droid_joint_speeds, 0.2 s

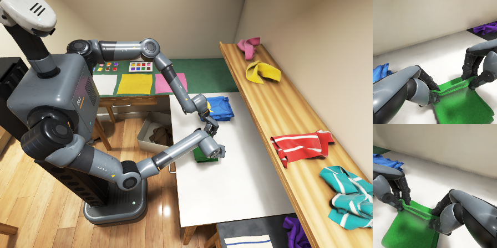R joints 33 12 -19 74 30 -70 36, 665 -90 876, -22 42 -88, 97 -3 -25, 0, tips 15 35 124, 24 51 125, 6 51 125, -13 48 121. L joints 87 31 -117 74 86 -19 79, 670 8 874, -23 -40 -89, -97 3 24, 0, tips 15 -40 124, 24 -54 125, 6 -56 126, -13 -48 121. Torso joints 723. Base. Camera 413 -574 1721, 13 63 -77, 99 -14 5

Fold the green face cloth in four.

[0.32, 0.06, -0.17, -0.58, 0.32, 0.15, 0.00, 1.00, 0.000, 0.000, 0.000, 0.000, 0.000, 0.000, 0.000, 0.000, 0.000, 0.000, 0.000, 0.000, -0.33, -0.29, 0.45, -0.73, 0.83, -0.42, -1.12, 1.00, 0.000, 0.000, 0.000, 0.000, 0.000, 0.000, 0.000, 0.000, 0.000, 0.000, 0.000, 0.000, 0.004, 0.000, 0.000, 0.00]
